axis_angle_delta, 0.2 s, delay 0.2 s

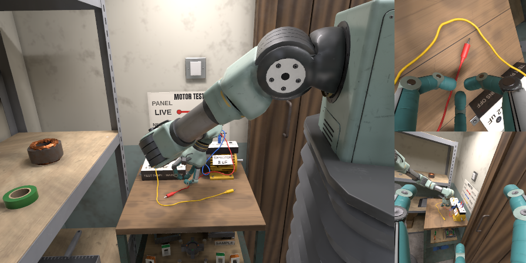R 449 -157 519, 3 100 -9, 95 -6 -29, 142, tips 0 -82 147, 71 41 147, -71 41 147. L 377 517 48, -12 40 -91, -26 87 42, 15, tips 0 15 132, 13 -8 132, -14 -8 132. Base. Camera -415 251 558, 91 24 -35, 25 -97 -2

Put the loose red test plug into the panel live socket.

right position: 0.0 0.0 0.0
left position: -0.3 0.4 -0.5; rotation: 0.03 -0.01 1.00 5.0; thumb: 0.0 0.0 0.0; index: 0.0 0.0 0.0; middle: 0.0 -0.1 0.0
base: 0.0 0.0 0.0
